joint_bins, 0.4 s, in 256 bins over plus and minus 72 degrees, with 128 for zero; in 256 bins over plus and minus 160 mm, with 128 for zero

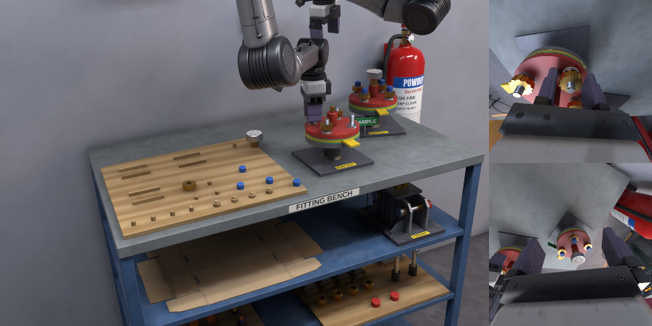R joints 8 22 -22 112 15 -108 0, 417 -243 292, 10 -13 -99, 43 -89 16, 94. L joints -14 -1 -49 95 -11 -87 117, 181 -42 133, 0 0 -100, 93 -37 0, 41. Torso joints 716. Base. Camera -942 685 609, 83 -37 -42, -44 -90 -6

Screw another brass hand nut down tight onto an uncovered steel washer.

128 128 128 128 128 128 128 255 128 128 128 128 128 128 128 54 128 128 128 128
